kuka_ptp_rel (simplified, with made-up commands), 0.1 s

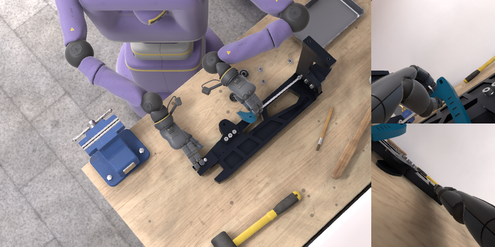R joints 92 -8 -93 55 -142 33 -126, 671 169 -12, 33 25 -91, 73 54 42, 26, tips 51 88 63, 26 129 85, 7 129 85. L joints 99 57 -101 125 0 -115 105, 564 383 87, 54 54 -65, -41 -51 -76, 11, tips 17 -25 105, 26 -51 106, 7 -51 106. Torso joints 241. Camera 1175 322 1672, -33 -9 -94, -4 100 -8

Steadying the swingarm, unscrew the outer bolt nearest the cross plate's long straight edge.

R: GRIP(11.0)
R: SET_index({index_x 0.0, index_y 0.9, index_z -1.0})
L: PTP_REL {A1 0.65, A2 0.92, A3 3.40, A4 0.32, A5 7.07, A6 2.41, A7 -1.51}
L: GRIP(0.0)
